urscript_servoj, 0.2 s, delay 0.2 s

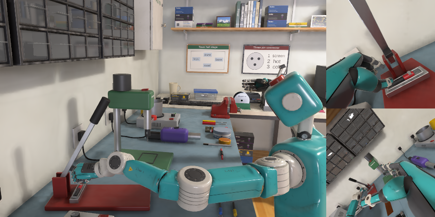R joints 90 47 -15 108 -78 66 -75, 316 -93 341, -12 99 11, 98 13 -11, 63, tips 10 -8 81, 14 69 82, 3 70 83, -8 70 80, -19 69 68. L joints 90 78 -71 55 56 -34 55, 422 541 80, 58 13 -81, -41 -81 -42, 13, tips 10 -15 82, 10 -47 83, 5 -29 49, -6 -27 43, -14 -26 40. Torso joints 232. Camera -302 754 455, 80 -56 -22, -57 -82 1
servoj([1.5654, 0.8221, -0.2533, 1.8843, -1.3642, 1.1478, -1.3109]) # right
rq_move(0) # right
set_thumb([0.010, -0.008, 0.081]) # right
set_index([0.014, 0.069, 0.082]) # right
set_middle([0.003, 0.070, 0.083]) # right
set_ring([-0.008, 0.070, 0.080]) # right
set_little([-0.019, 0.069, 0.068]) # right
servoj([1.5722, 1.3604, -1.2314, 0.9611, 0.9717, -0.6013, 0.9657]) # left
rq_move(201) # left
set_thumb([0.010, -0.015, 0.082]) # left
set_index([0.010, -0.047, 0.083]) # left
set_middle([0.005, -0.029, 0.049]) # left
set_ring([-0.006, -0.027, 0.043]) # left
set_little([-0.014, -0.026, 0.040]) # left
set_torso([0.232])

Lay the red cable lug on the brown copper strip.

servoj([1.5666, 0.8232, -0.2525, 1.8870, -1.3638, 1.1478, -1.3083]) # right
servoj([1.5562, 1.1932, -1.2068, 0.6738, 1.0769, -0.5390, 0.8982]) # left
set_middle([0.004, -0.029, 0.049]) # left
set_ring([-0.006, -0.027, 0.044]) # left
